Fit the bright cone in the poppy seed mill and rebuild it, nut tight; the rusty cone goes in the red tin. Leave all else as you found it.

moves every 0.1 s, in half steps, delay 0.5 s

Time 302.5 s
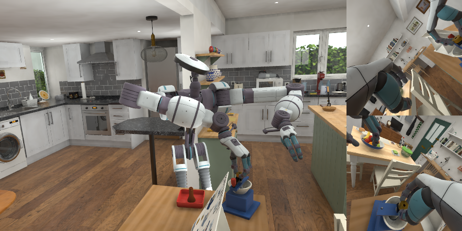C511 R569626525501600501535500406022t522536653i534579654m509579654e451536561 L638613532519581445527549583045t522475653i534409654m509409655e700558676

R500500498499610504500
R500500498499610504500e595516502
R500500498500612502500e586504507
R500500498500612502500e566512506
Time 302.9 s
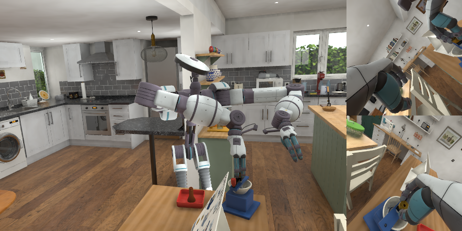C511 R570626525502600500457501410022t520536653i534578654m509579655e474535559 L639613532519582445527549583045t522475653i534409654m509409655e700558676

R498500498502610500500
R498500498502610500500e523538497
R498500498502612500500
R498500498500612500500
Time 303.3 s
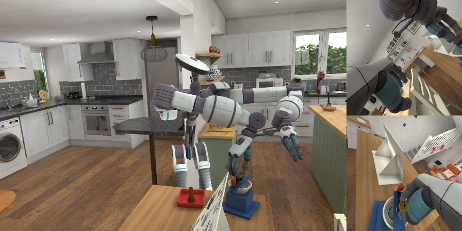C511 R570626525501600499404501471022t520536653i534578654m508579655e493538559 L639613532519582445527549583045t522475653i534409654m509409655e700559676

R498500498500612498500
R498500498500610498500e441516490
R498500500501610496500
R498500500501612496500
